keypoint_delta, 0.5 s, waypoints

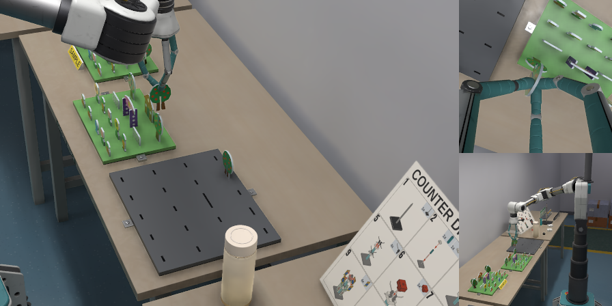R -112 963 1525, -1 100 2, -39 -2 92, 0, tips 0 -7 198, 3 3 198, -4 3 198. Base. Camera 1124, 3 60 80, 100 -5 0

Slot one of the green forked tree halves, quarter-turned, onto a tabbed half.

R495512505518502461483499540t500526489i469481480m533480480 B500500500
